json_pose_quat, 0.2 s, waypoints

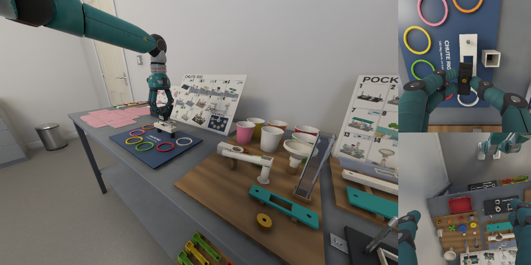R 285 -332 371, 0 0 -100, 0 100 0, 126, tips 0 -75 146, 12 74 147, -12 74 147. L 446 571 125, -2 -1 -100, 100 5 -2, 14, tips 0 16 145, 12 -15 146, -12 -16 146. Base. Head 46 24. Camera 173 66 271, 64 66 -41, 72 -70 0
{"right": {"position": [0.285, -0.332, 0.371], "rotation": [0.000, 0.000, 1.000, -0.002], "gripper": 0.126, "thumb": [0.000, -0.075, 0.146], "index": [0.012, 0.074, 0.147], "middle": [-0.012, 0.074, 0.147]}, "left": {"position": [0.446, 0.571, 0.125], "rotation": [0.007, -0.688, -0.725, 0.010], "gripper": 0.014, "thumb": [0.000, 0.016, 0.145], "index": [0.012, -0.015, 0.146], "middle": [-0.012, -0.016, 0.146]}, "base": [0.000, 0.000, 0.000], "head": [0.800, 0.419]}

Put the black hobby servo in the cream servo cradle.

{"right": {"position": [0.285, -0.332, 0.370], "rotation": [0.001, 0.000, 1.000, 0.000]}, "left": {"position": [0.453, 0.578, 0.111], "rotation": [0.006, -0.667, -0.745, 0.008], "gripper": 0.000, "thumb": [0.000, -0.009, 0.132], "index": [0.012, 0.005, 0.138], "middle": [-0.012, 0.003, 0.138]}, "head": [0.794, 0.419]}
